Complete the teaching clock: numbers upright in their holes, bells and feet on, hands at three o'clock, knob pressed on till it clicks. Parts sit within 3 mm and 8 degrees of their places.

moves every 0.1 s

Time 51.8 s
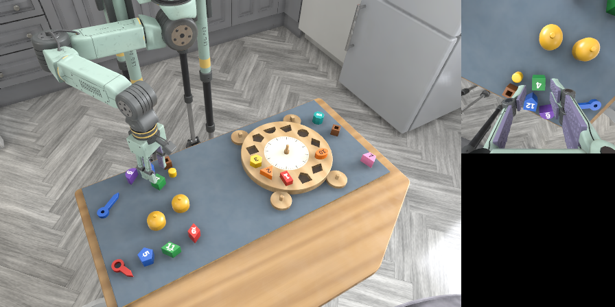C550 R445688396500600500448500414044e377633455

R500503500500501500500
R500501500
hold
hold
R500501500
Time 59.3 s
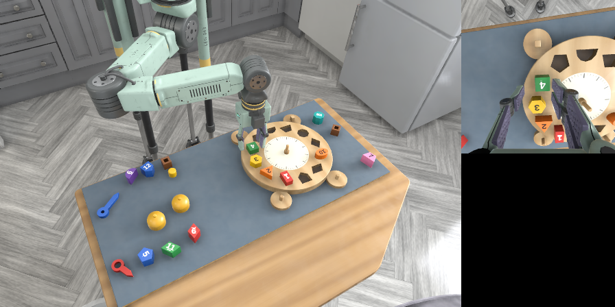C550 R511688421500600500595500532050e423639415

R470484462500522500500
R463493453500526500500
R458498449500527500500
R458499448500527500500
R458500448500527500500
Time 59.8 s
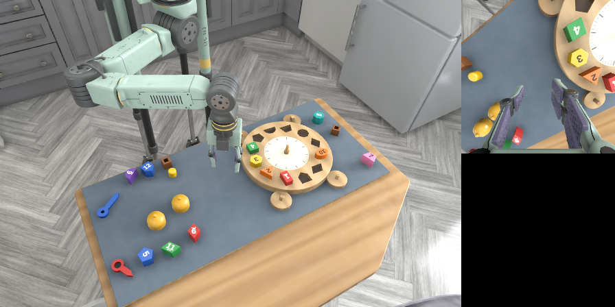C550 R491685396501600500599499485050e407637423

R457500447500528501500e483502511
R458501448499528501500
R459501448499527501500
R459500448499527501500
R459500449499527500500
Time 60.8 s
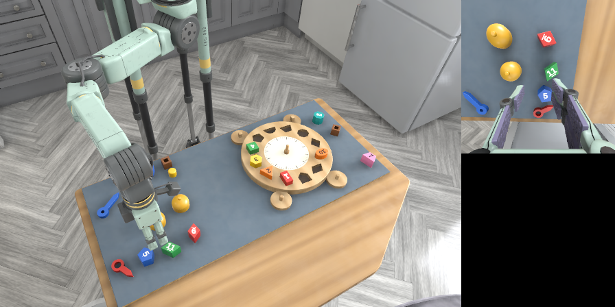C550 R449686344500600501545501411050e406635424

R480508473499514501500
R489510484499509501500
R496510493
R501506498499501500500
hold
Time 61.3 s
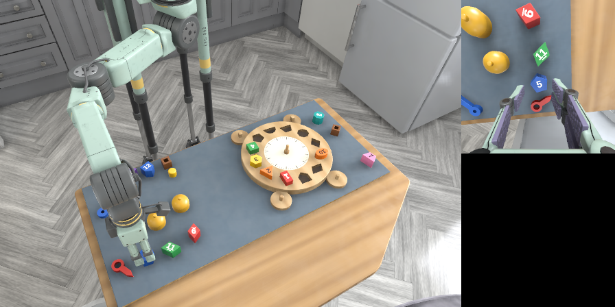C550 R445690339500600501535500406050e410637422

R501500500
hold
hold
R500501500
R500506500
R500512500
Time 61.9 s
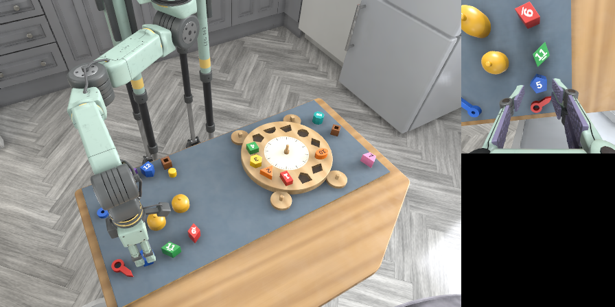C550 R445691339500600500535500406050e410637422

R500517500
R500517500
R500514500
R500510500
hold
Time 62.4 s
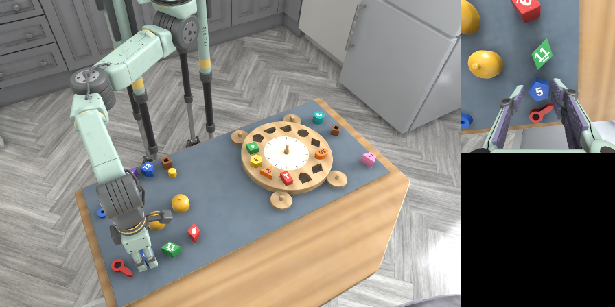C550 R445698339500600500535500406050e409641422

hold
hold
R500500500500500500476
hold
hold
hold
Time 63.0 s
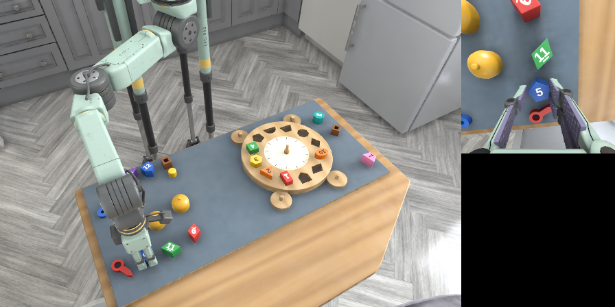C550 R445699339500600500535500406040e409641422

hold
hold
hold
hold
R500495500
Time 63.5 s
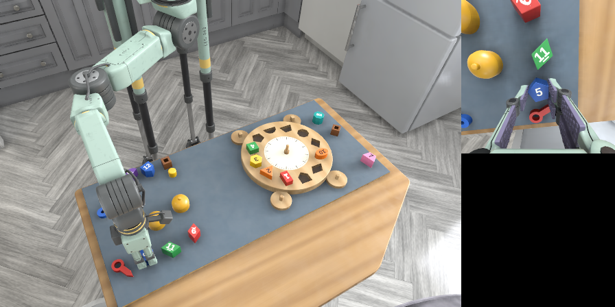C550 R445699339500600500535500406035e409641422

R500487500
R502474502500502500500
R505461507500507500500
R515461520500514500500e492485505
R529473539500522500500
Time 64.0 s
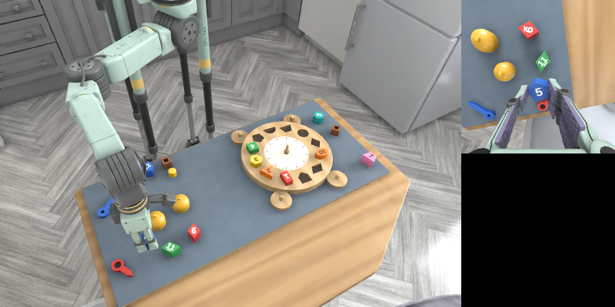C550 R449683344500600499521499402035e408634423

R539487552501527500500
R543496558501529500500
R544499559502530499500
R545501559502531499500
R545501559502530499500
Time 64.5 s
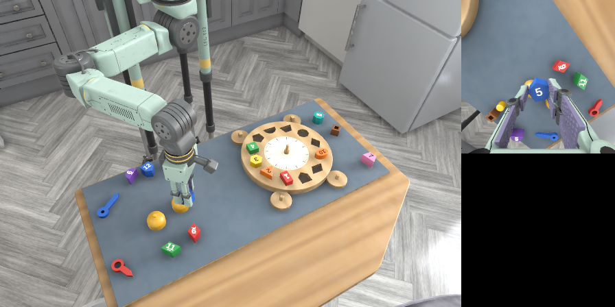C550 R471681374500600499469499405035e400633428

R545501558501530500500
R545500559501530500500
R545500559501530499500
R543501558501530499500e518494489
R544501559501530499500e524493486
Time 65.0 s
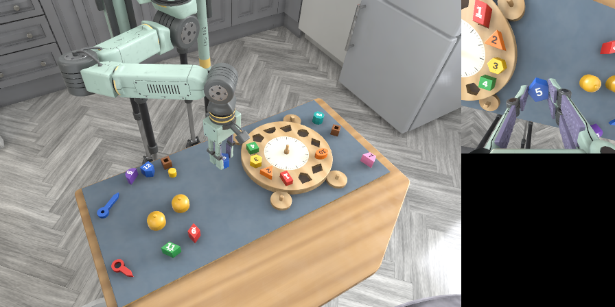C550 R492681401500600499428499430035e405629425

R544500558501530500500e531491483
R544500558501529499500e537487483
R543502556501528499500
R538505551501526499500
R530511540501522500500
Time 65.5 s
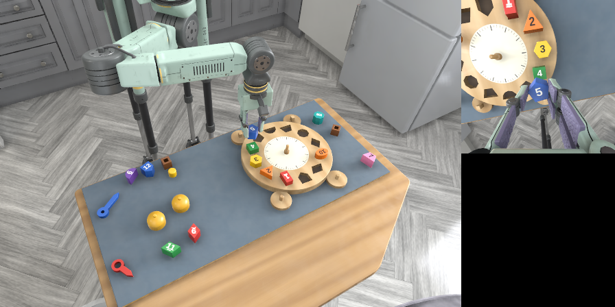C550 R515682432500600499402499478035e424622417

R520520526501516500500
R512522515501510499500
R505518506501504499500
R501511502
R500506500
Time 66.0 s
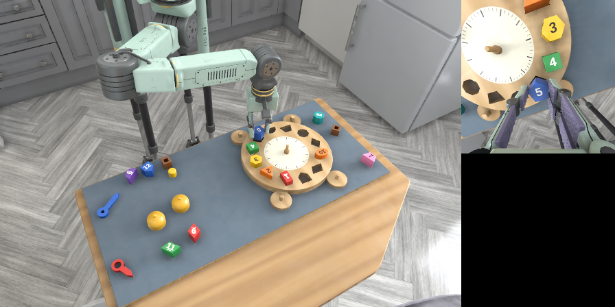C550 R519691437500600500400500491035e432624414

hold
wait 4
R501501500
R501502500
R500503500
R500504500
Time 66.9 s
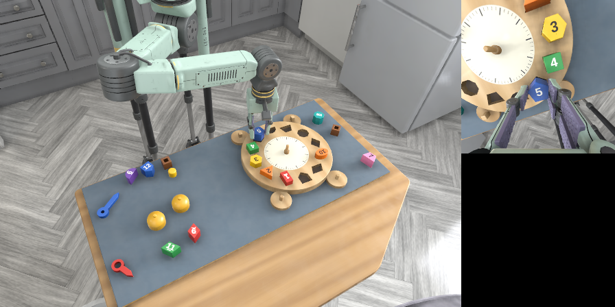C550 R520692437500600500400500490035e432624414

R500505500
R500506500
R500506500
R500506500
R500504500
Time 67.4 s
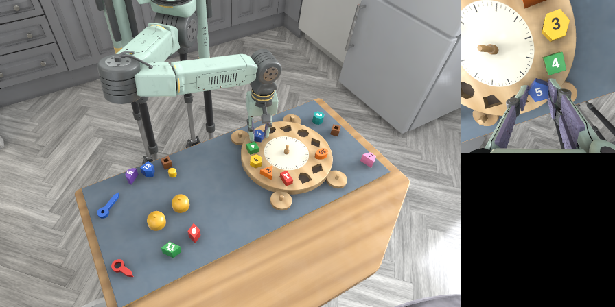C550 R520695437500600500400500490035e433626414

R500502500
R500501500
hold
hold
R500500500499500500510
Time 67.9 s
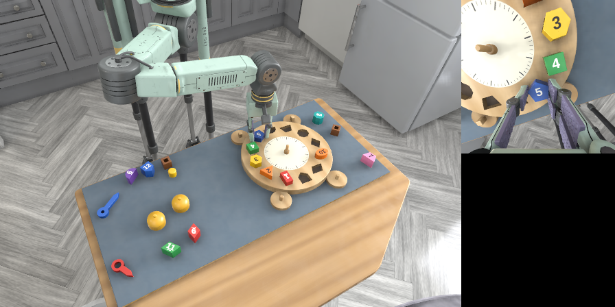C550 R520696437500600500400500490035e433626413

R500500500499500500508
hold
hold
R500498500
R500491500
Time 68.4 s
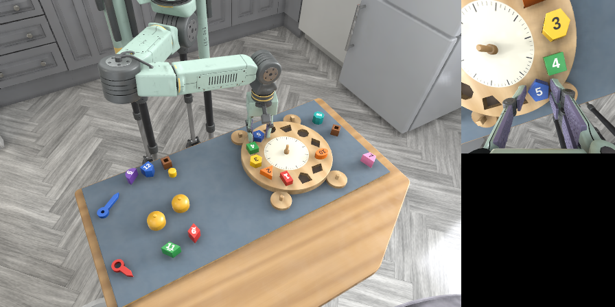C550 R520695437500600499400500490043e433625414

R496483498500501500500
R483477493500503500500
R466477488501505500500e459495515
R450485482501507500500e442501523
R439493477500508500500e433506532
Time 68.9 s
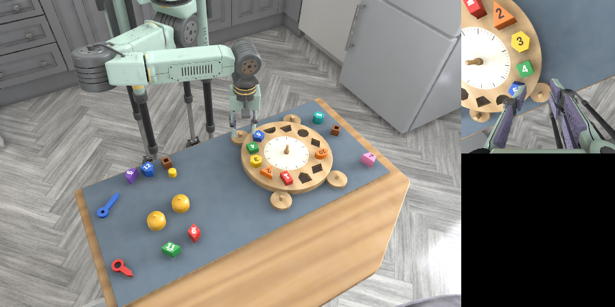C550 R507686432500600500400500497043e417622420

R436498476500508500500
R434500475500509500500
R434501475500509501500
R433500475500509501500
R434500475500508501500
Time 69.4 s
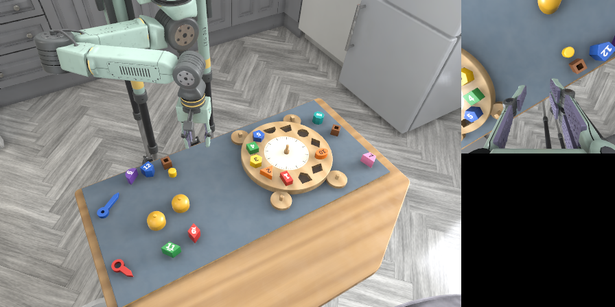C550 R470685418501600500401501514043e385626444

R433500475500508501500e465510549
R434500475500508501500
R435500475500509501500
R439501477500508501500
R446503479500507501500
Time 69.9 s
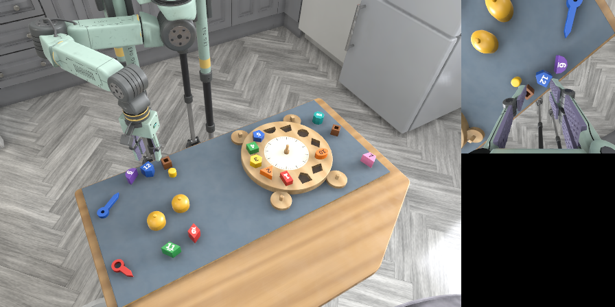C550 R436685406501600500404501528043e371631467

R455505483500506501500
R464508486499505501500
R480510492
R491510496500501501500
R498506498
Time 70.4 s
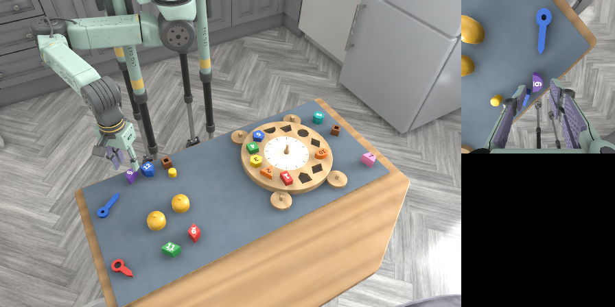C550 R423689402500600500406500534043e369633474

R500502499
hold
hold
R500501500
R500507500
R500513500
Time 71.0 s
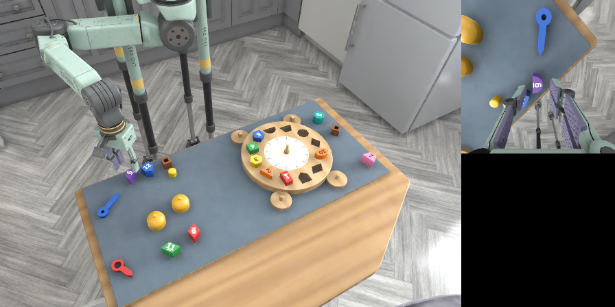C550 R423691401500600500406500534043e369634473

R500517500500501500500
R500517500e498513502
R500514500
R500510500
R500505500
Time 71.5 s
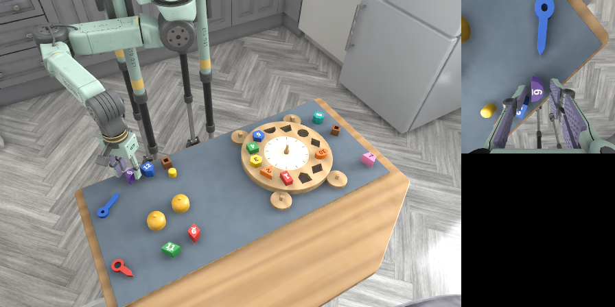C550 R423698401500600500406500535043e368638473

hold
hold
hold
R501500500500500500468
hold
R500500500
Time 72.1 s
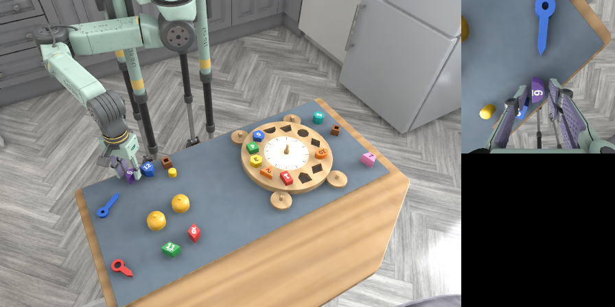C550 R423699401500600500406500535039e368639473

hold
hold
hold
hold
hold
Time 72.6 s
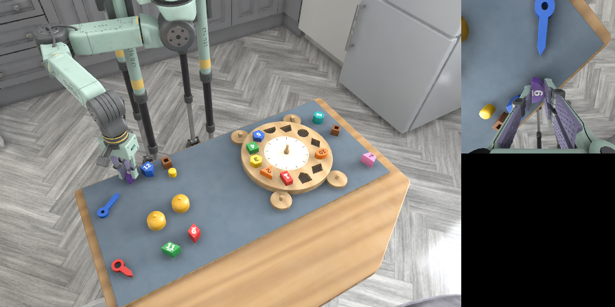C550 R423699401500600500406500535021e368639473

R500495500
R500488500
R502476501500497500500
R505463502500493500500
R519462508500484500500
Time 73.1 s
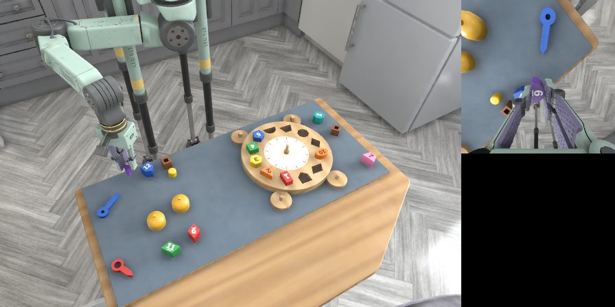C550 R425687402500600500404500528021e369634473

R540472517500472500500
R556486523500465500500
R563494526501462500500
R563499526501462499500
R563500526501461499500e523503456
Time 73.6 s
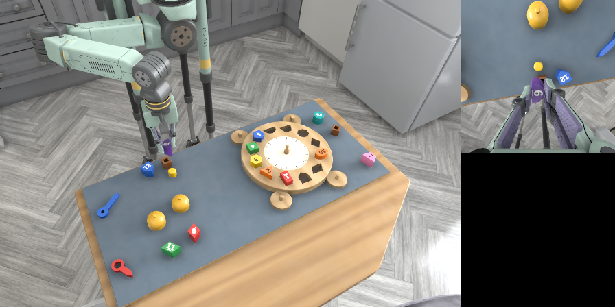C550 R455681414499600500407499464021e375629460

R564501527501462499500e528504452
R564501527500462499500e537501449
R565501527500461499500e545500447
R564500526500461499500
R563500527501462499500
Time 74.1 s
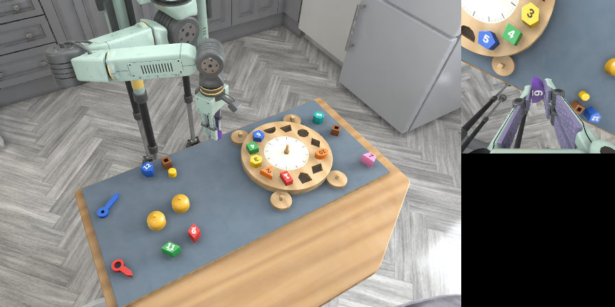C550 R485681427499600500446499416021e395629433

R563500526500462499500
R563501526500462499500
R564501527500462499500
R559503525500465500500
R553506522500468500500
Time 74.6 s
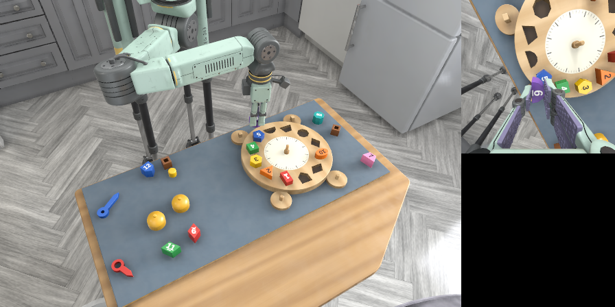C550 R520682442499600500516500401021e431627414

R542512516500474499500e550510489
R526519510501481499500e530515494
R512521505501489499500e514516497
R505518501500495499500
R501511500
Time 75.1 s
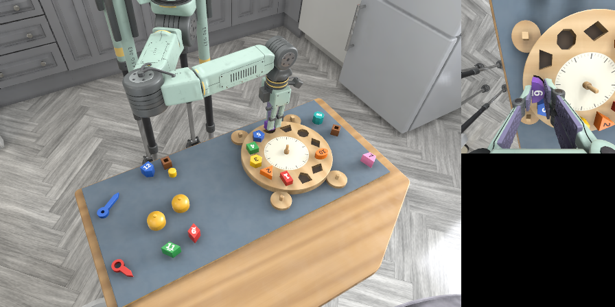C550 R530691445500600500540500408021e447633410

R500505500
hold
R500501499
hold
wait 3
R500501499
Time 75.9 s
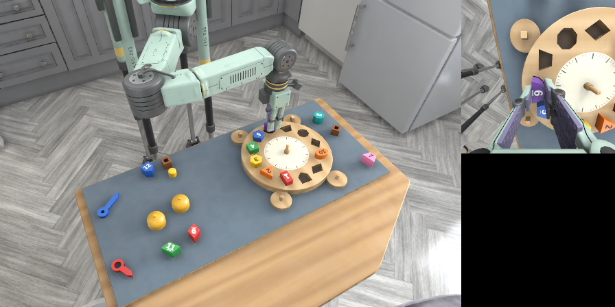C550 R530692445500600500540500408021e446634410

R500502499
R500503499
R500504500
R500505500
R500506500
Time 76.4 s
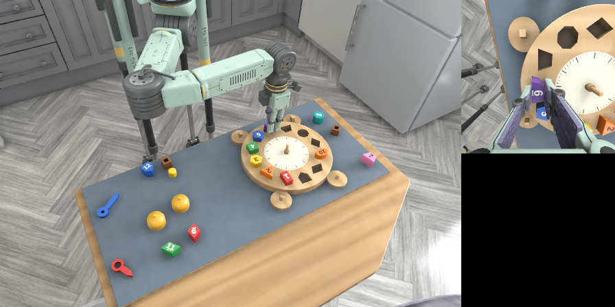C550 R530693445500600500539500408021e446634410

R500506500
R500506500
R500504500
R500502500
R500501500
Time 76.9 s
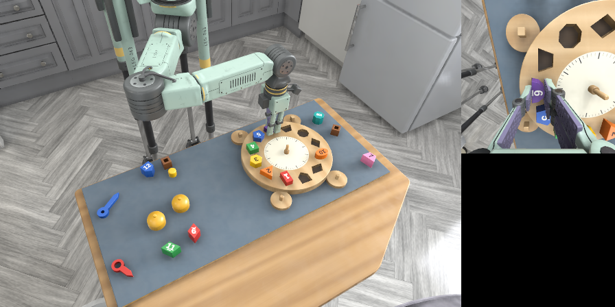C550 R530696445500600500540500408021e446636410

hold
hold
R500500500500500500519
hold
hold
hold
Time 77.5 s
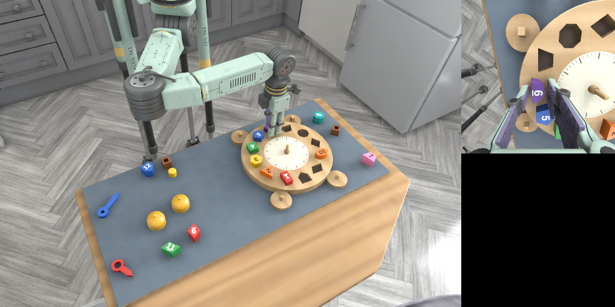C550 R530696445500600500540500408037e446635410

hold
hold
R500498500
R500491500
R498483496
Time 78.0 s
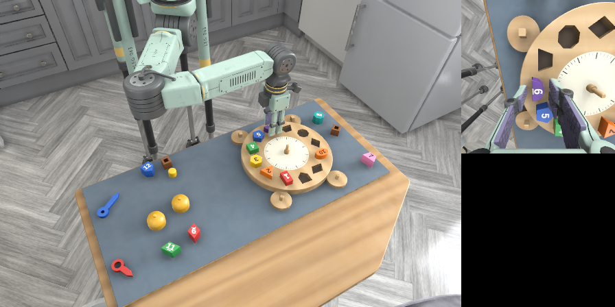C550 R530693445500600500540500408040e446635410

R489477483500496500500
R480477467500492500500
R470484452500490500500
R465493444500489500500
R462499438500488500500
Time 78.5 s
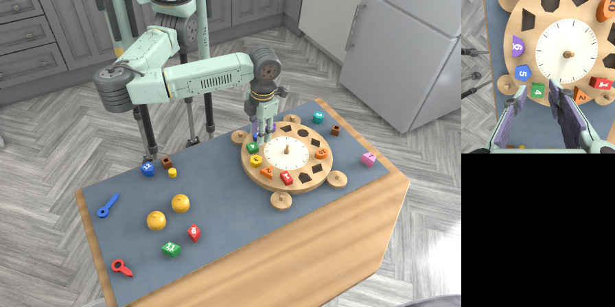C550 R516685423501600500553500415040e429633414

R462500438500488500500
R463500440499488501500e469510512
R463500440499488501500e475507511
R462501439499488500500
R461501437499488500500
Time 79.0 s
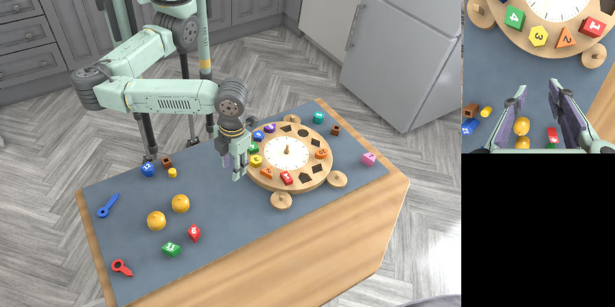C550 R496685391501600500570500429040e412637420

R462500439499488501500
R463500440499488501500
R466501443499489500500
R468503446499489500500
R475505457499491500500
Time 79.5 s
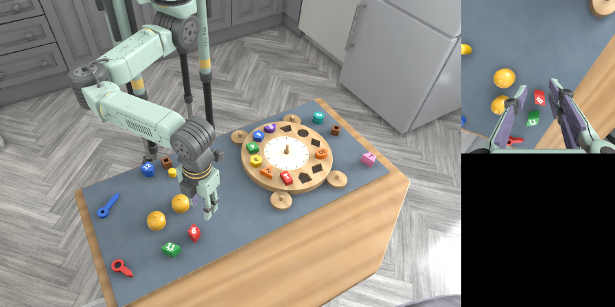C550 R479686364501600501582500443040e410637421

R480507466499493501500
R489509479499496501500
R496511490498497500500
hold
R501503500499500500500
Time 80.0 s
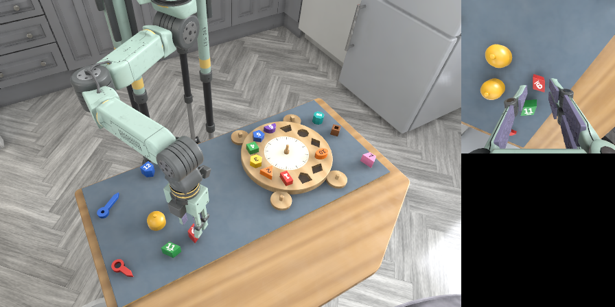C550 R473690354500600500586500450040e412638420

hold
R501500500
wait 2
R500506500
R500513500
R500518500
